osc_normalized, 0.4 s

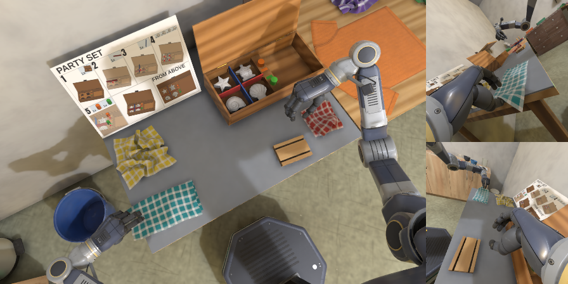R 486 -214 183, -26 30 -92, 33 92 20, 29, tips 15 24 124, 23 69 125, 7 69 125, -10 40 66, -21 39 59. L 455 394 32, 17 -59 -79, -20 76 -62, 25, tips 15 -27 125, 24 -67 125, 6 -67 125, -10 -40 66, -22 -39 60. Base. Camera 303 173 946, 29 -14 -95, -47 -88 -1

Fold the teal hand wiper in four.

[0.000, 0.000, 0.000, 0.000, 0.000, 0.000, 0.39, 0.000, 0.000, 0.000, 0.000, 0.000, 0.000, 0.000, 0.000, 0.000, 0.000, 0.000, 0.000, 0.000, 0.000, 0.000, -0.004, -0.005, -0.004, -0.035, -0.008, 0.001, 0.72, 0.001, -0.046, -0.015, 0.000, 0.021, -0.006, 0.000, 0.014, -0.004, 0.000, 0.000, -0.018, 0.004, 0.000, -0.008, 0.000, 0.000, 0.000]
